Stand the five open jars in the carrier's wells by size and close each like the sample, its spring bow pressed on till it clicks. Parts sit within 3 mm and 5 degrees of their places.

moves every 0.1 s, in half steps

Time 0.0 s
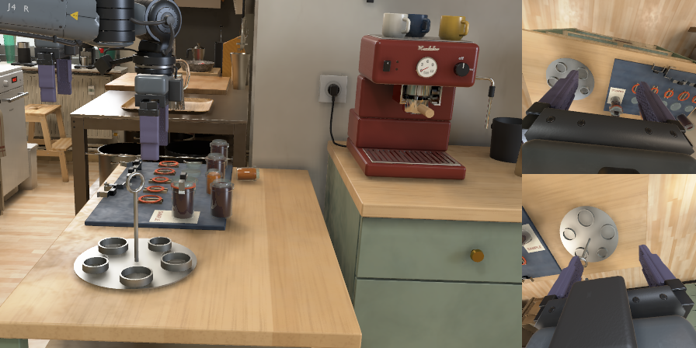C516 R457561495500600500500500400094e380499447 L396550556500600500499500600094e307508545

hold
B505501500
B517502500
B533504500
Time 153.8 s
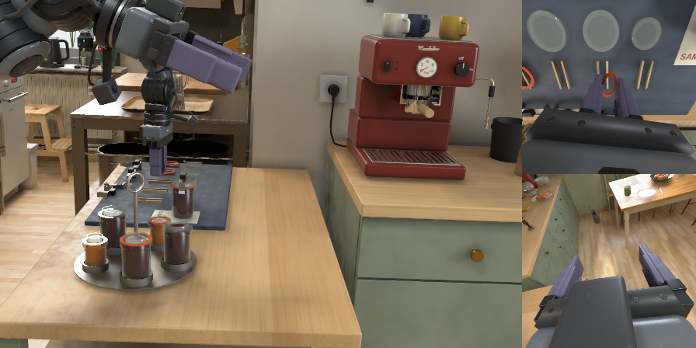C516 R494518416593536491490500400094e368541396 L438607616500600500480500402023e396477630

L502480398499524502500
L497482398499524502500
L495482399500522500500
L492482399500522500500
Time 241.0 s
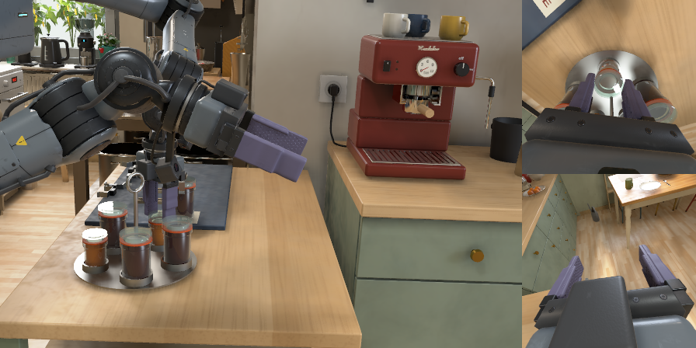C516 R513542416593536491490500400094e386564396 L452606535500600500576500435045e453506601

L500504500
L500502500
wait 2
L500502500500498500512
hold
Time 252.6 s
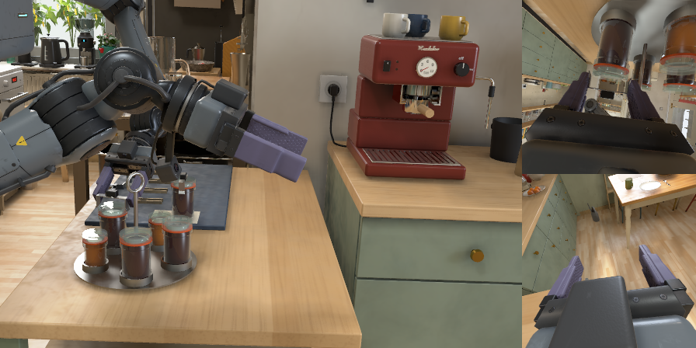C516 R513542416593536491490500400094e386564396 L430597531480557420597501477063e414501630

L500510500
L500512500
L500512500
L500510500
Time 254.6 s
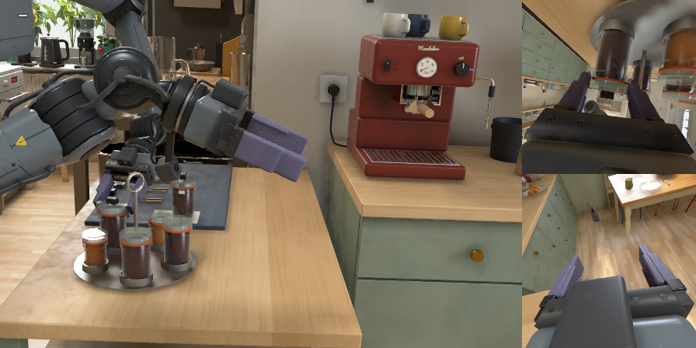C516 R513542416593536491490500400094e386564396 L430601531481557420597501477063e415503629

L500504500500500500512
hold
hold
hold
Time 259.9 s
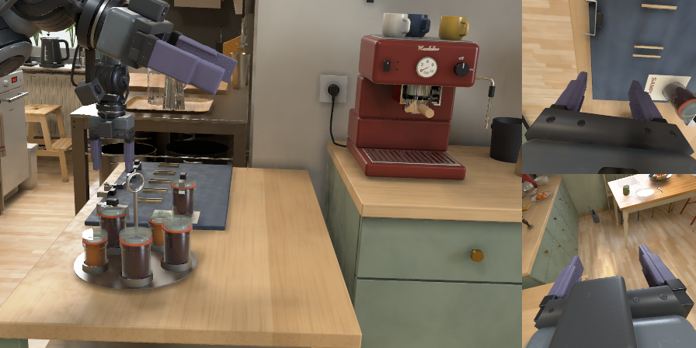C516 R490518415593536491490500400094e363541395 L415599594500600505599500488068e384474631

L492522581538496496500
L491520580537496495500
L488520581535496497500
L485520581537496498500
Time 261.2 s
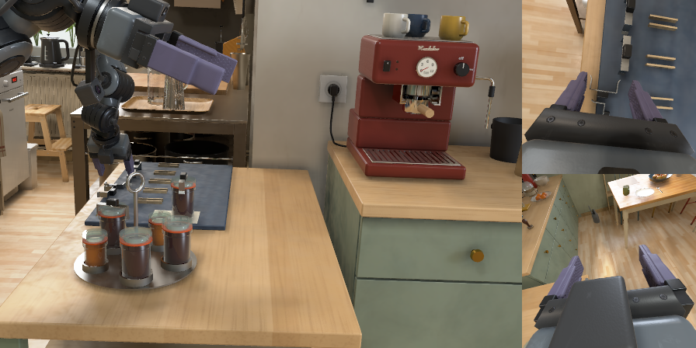C516 R490518415593536491490500400094e363541395 L409611628503582557600500494068e393486626

L496508499
L494516498
L494524498
L494530498
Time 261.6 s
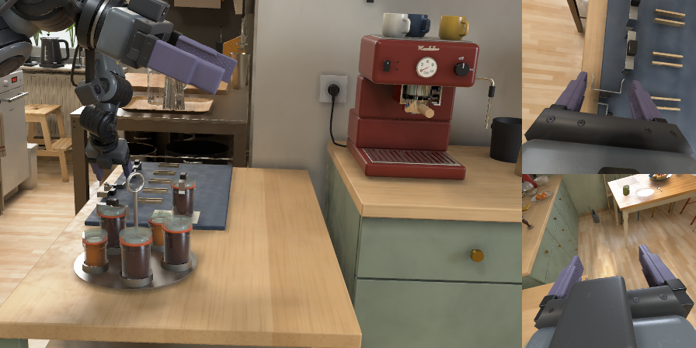C516 R490518414593536491490500400094e363541395 L408614628503582557600500494068e394488625

L496526499e501522491
L498518499e496518495
L500508500e497510498
hold
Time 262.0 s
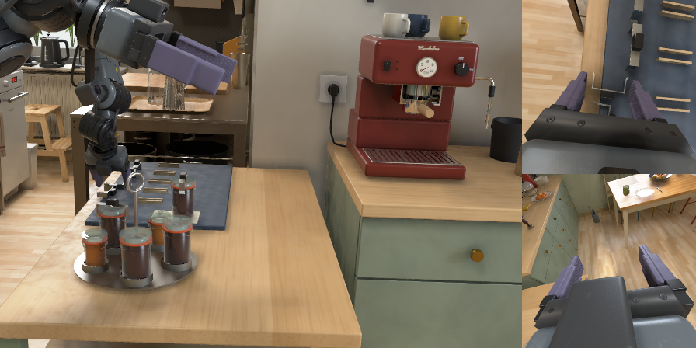C516 R490518414593536491490500400094e363541395 L408618628503582557600500494068e394491623

hold
L500500500500498500460
L500500500500498500460
L500500500500500500460
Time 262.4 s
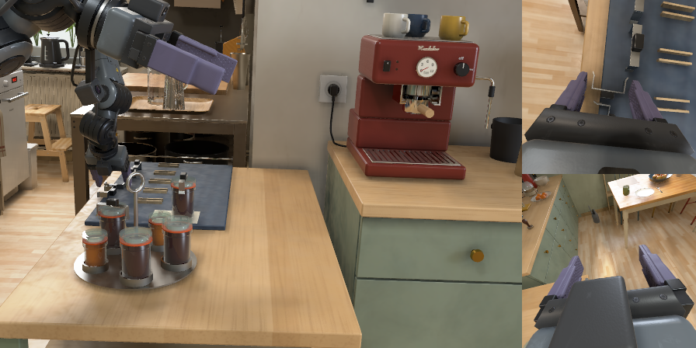C516 R490518414593536491490500400094e363541395 L408618628502582557600500495068e394491623

hold
hold
L500500500500500500460
L500500500500500500490
L500500500500500500490
L500500500500500500490
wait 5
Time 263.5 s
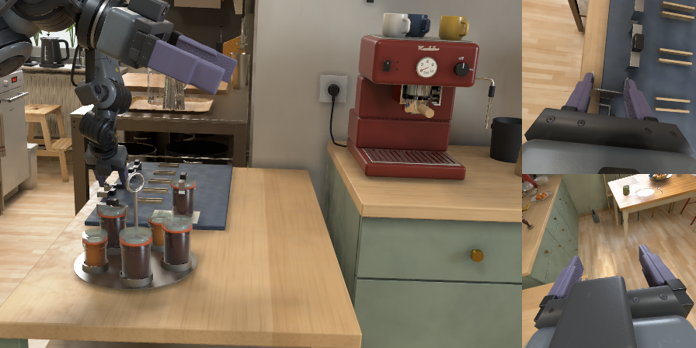C516 R490518414593536491490500400094e363541395 L408618628503582557600500495051e394491623

L500488500
L501474498
L505464492496498499500
L509460479490496501500
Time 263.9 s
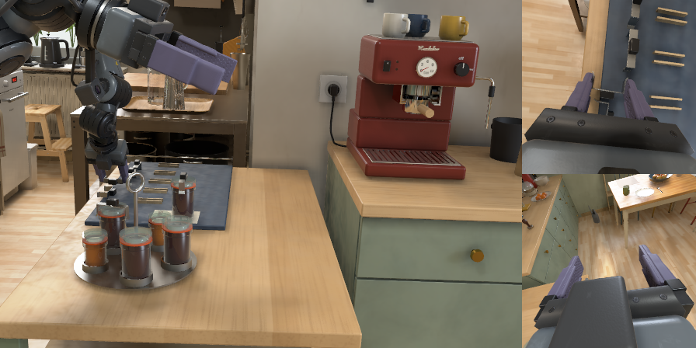C516 R490518414593536491490500400094e363541395 L408613627502583556600500495051e391488626

L515466462481492500500
L523476446474488500500
L528482435468486501500
L530486431467486500500
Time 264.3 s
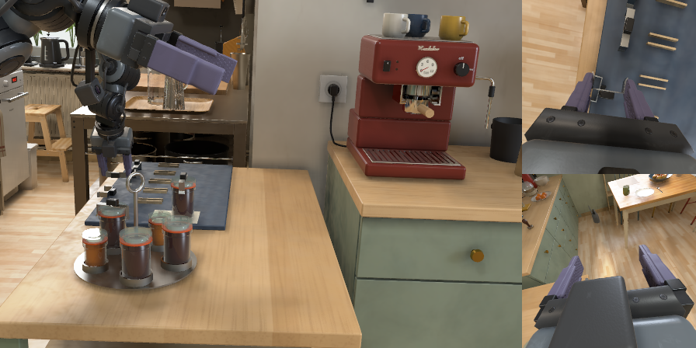C516 R490518414593536491490500400094e363541395 L413607616499592540600500503051e389482628

L530490431467486500500
L530494429466486497500
L533492428466486494500
L531490430466486494500
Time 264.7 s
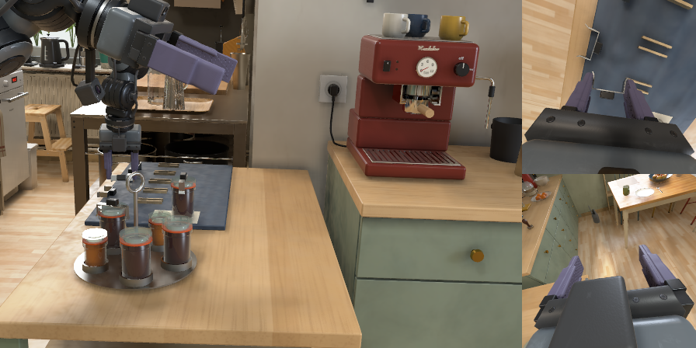C516 R490518414593536491490500400094e363541395 L419605600498599515599500514051e388481629

L530490431467486495500e502492501
L531490430466486494500e503494499
L534490429467486493500
L533490431468486491500
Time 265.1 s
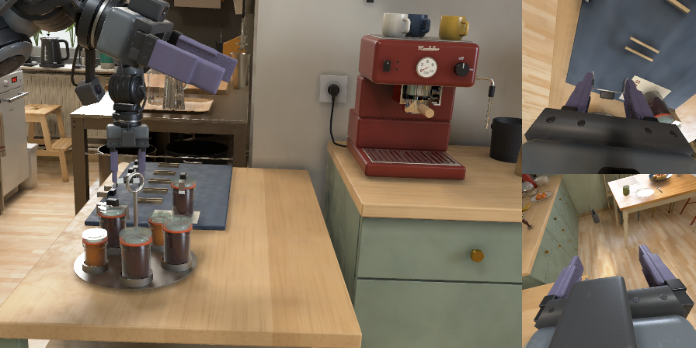C516 R490518415593536491490500400094e363541395 L427603585502599489597501525051e388480629

L533488431466486490500
L533488431466486490500
L535488432469486489500
L536486430468486486500
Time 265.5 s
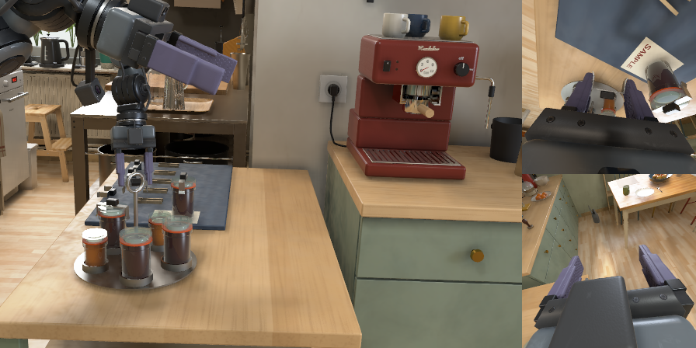C516 R490518415593536491490500400094e363541395 L433601571510594468594501533051e388481628

L535486432468486486500
L535486432468486486500
L535486432469486485500
L535486435470484483500e511522490
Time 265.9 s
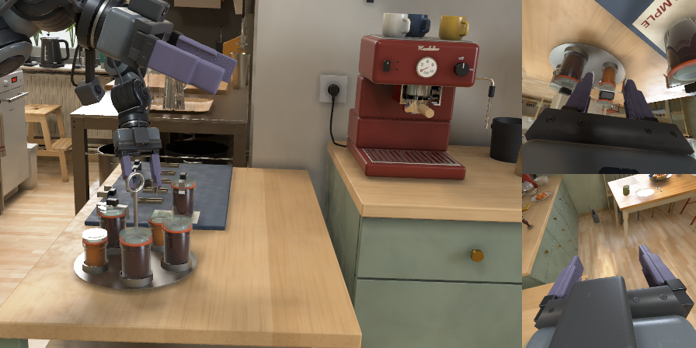C516 R490518414593536491490500400094e363541395 L442597554525581447590501544051e388485627

L535488435470484483500
L537490436472486481500
L530500443475488484500
L525508454480490487500
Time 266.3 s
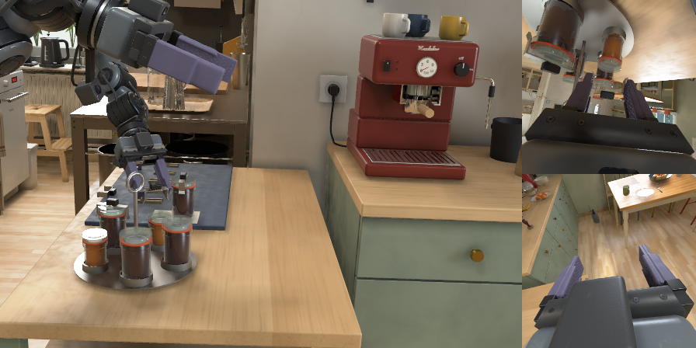C516 R490518414593536491490500400094e363541395 L449595541539566436585501553051e391493624

L517514470487492491500
L508518484493496496500
L503512495497498498500
hold
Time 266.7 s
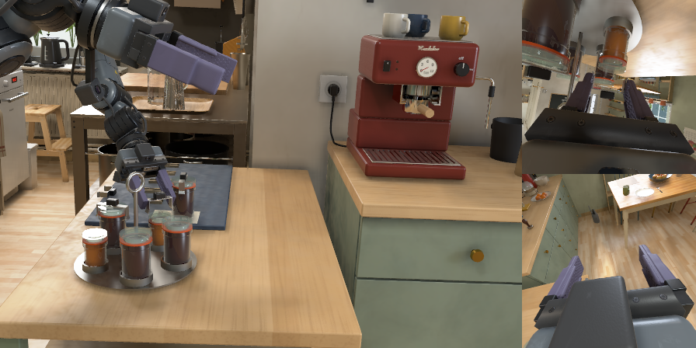C516 R490518414593536491490500400094e363541395 L452598535546557432583501556051e393499621

hold
L500500500
L500502500
L501506498
L503508499
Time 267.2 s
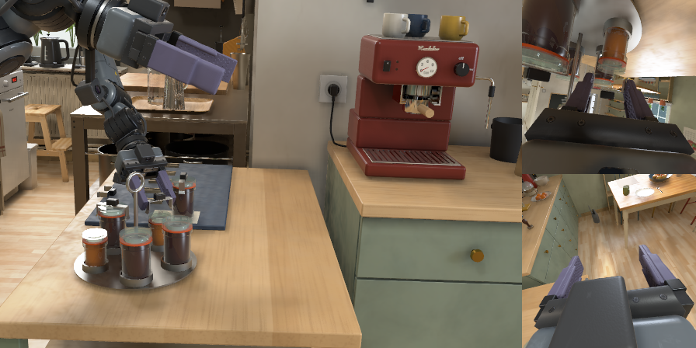C516 R490518414593536491490500400094e363541395 L452599535546557432582501557051e393499620

L503510499
L500510500
L498510499
L500512500
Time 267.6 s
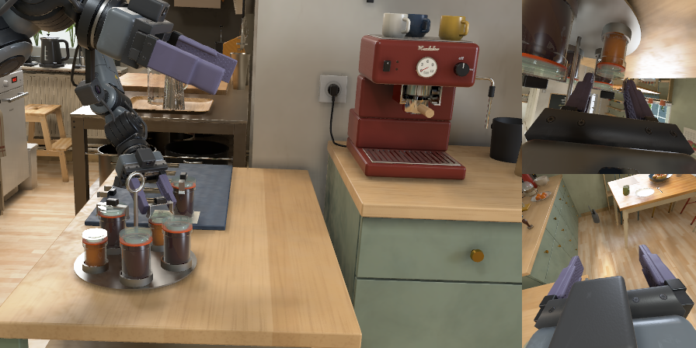C516 R490518414593536491490500400094e363541395 L452601535546557432582501557051e393501619

L500512500
L500512500
L500512500
L500510500
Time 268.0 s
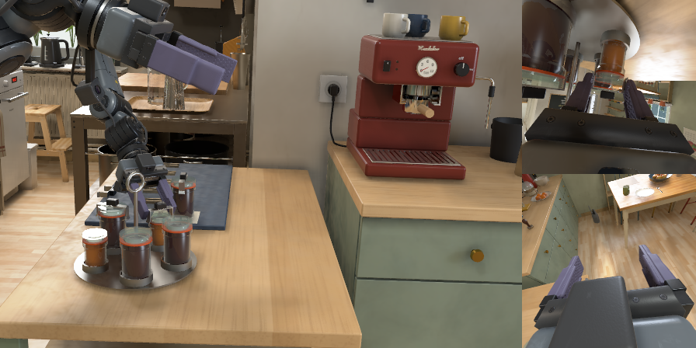C516 R490518415593536491490500400094e363541395 L452604535546557432582501557051e394502618

L500510500
L500510500
L500512500
L500512500
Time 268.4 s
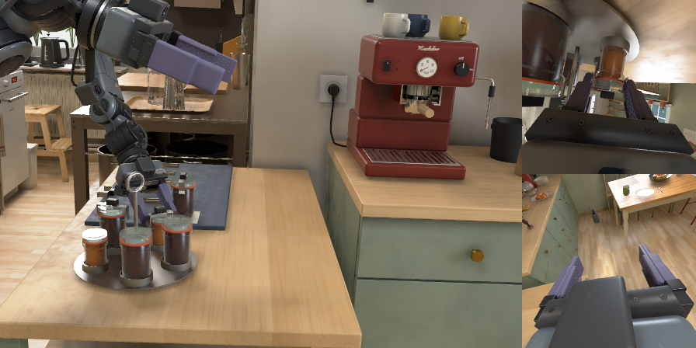C516 R490518415593536491490500400094e363541395 L452606535546557432582501557051e394504617

L499512502
L497518501
L497522501
L497522501
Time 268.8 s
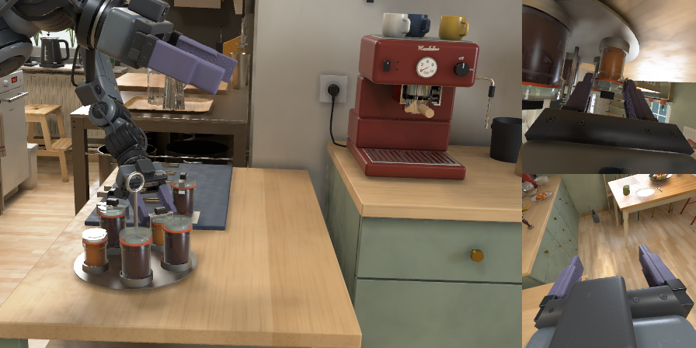C516 R490519415593536491490500400094e363541395 L452607535547555431583501556051e394505616

L497518501
L497512501
L498508499
L500502500
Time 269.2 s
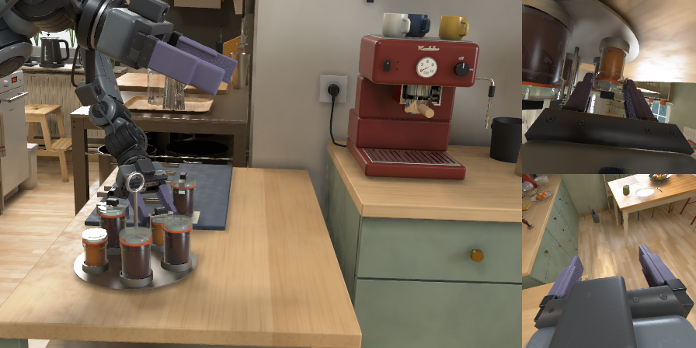C516 R490519415593536491490500400094e363541395 L452607535546556431583501556051e394505617

L500498500
L499494502
hold
hold
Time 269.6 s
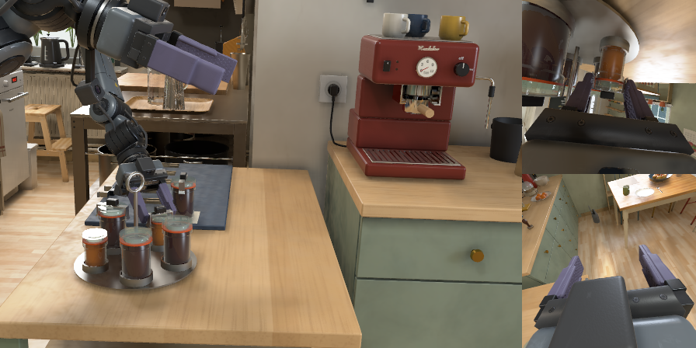C516 R490518415593536491490500400094e363541395 L452606535546558432582501557051e394504617

hold
L501502498
L500504500500500500512
hold
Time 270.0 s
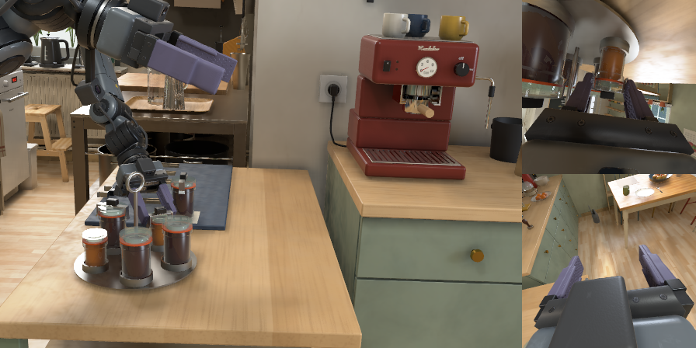C516 R490518414593536491490500400094e363541395 L452606535546557432582501557051e394504617

L500502500
hold
hold
hold
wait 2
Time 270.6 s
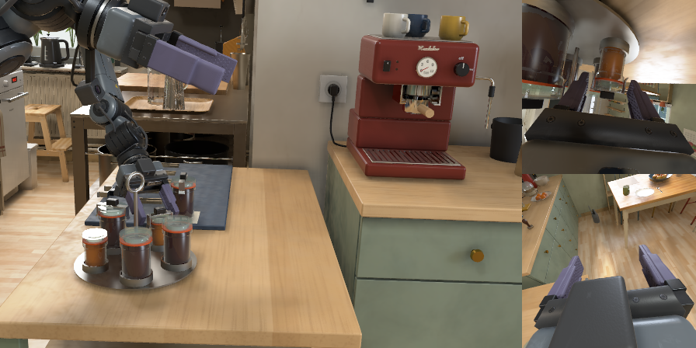C516 R490518415593536491490500400094e363541395 L452607535546557432582501557063e394504617

L500488500e504490505
L499472502e501478513
L502450508503498502500
L501436517507496504500
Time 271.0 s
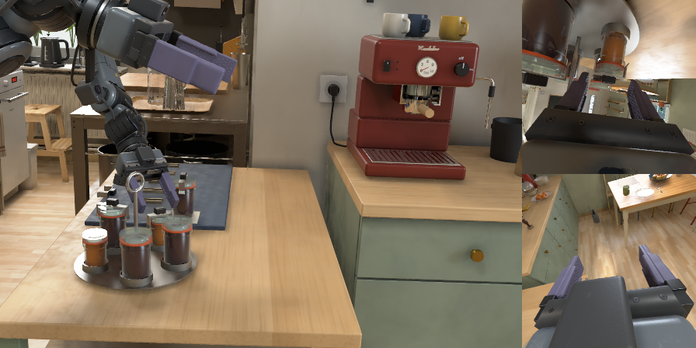C516 R490518414593536491490500400094e363541395 L452598536546559434582501558063e393499620

L503432535513492509500
L505438551519488515500
L503456562521484519500
L500474567523482520505
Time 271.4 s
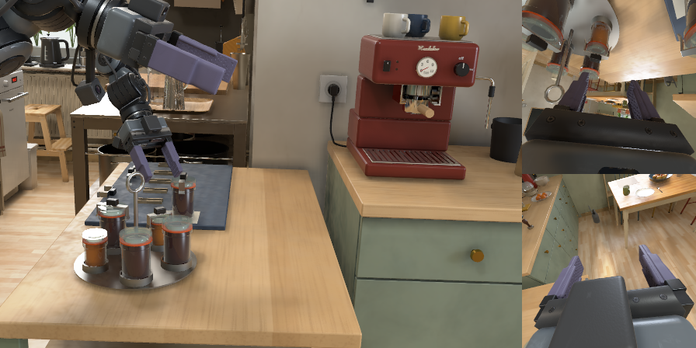C516 R490518415593536491490500400094e363541395 L453587548545573448575501566063e388486627

L497488567522484521500
L495496566522484521500
L494502568522482521500
L487506568521482523500
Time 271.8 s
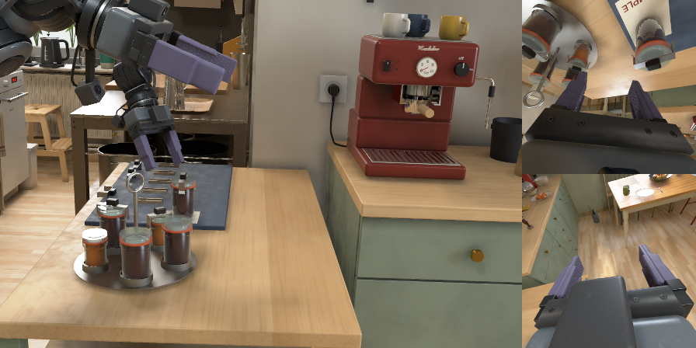C516 R490518414593536491490500400094e363541395 L451586563537587467565500576068e385479630

L482510567520484525500
L482512565519484526500
L477514564519482526500
L474516562519482526500e519496496
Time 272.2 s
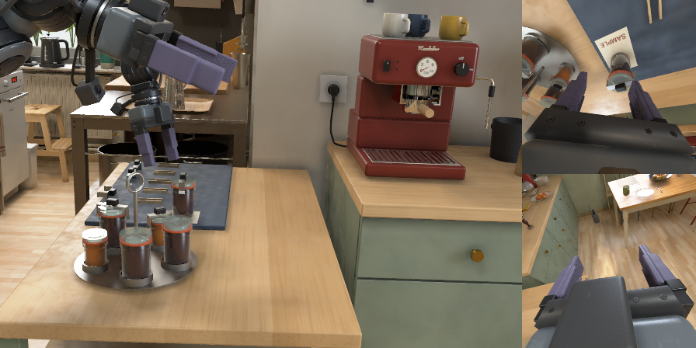C516 R490518415593536491490500400094e363541395 L447589578523596484555501584068e385478630

L466520559517482528500
L466520559516484527500
L461520556515484529500
L458520554515482529500
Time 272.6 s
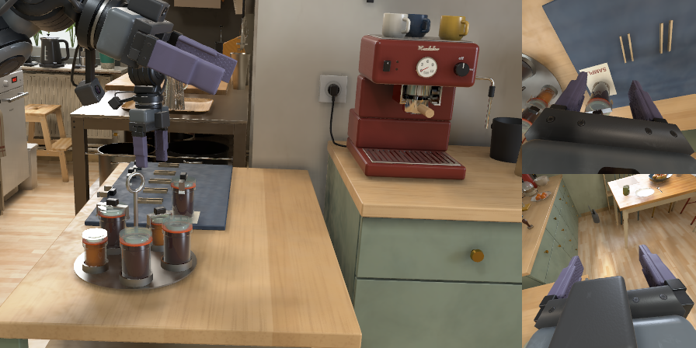C516 R490518415593536491490500400094e363541395 L438593591503600498543501590068e389478629

L456522550513482528500
L452522548512482529500
L449522545511484531500
L448524543511484531500
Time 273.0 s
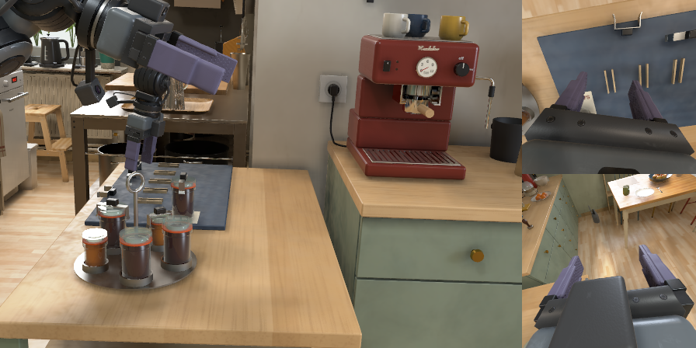C516 R490518415593536491490500400094e363541395 L428598602480598505530501595068e393481627

L443524539509482530500
L443524537509482530500
L441524536508484532500e529522481
L442526531506484530500
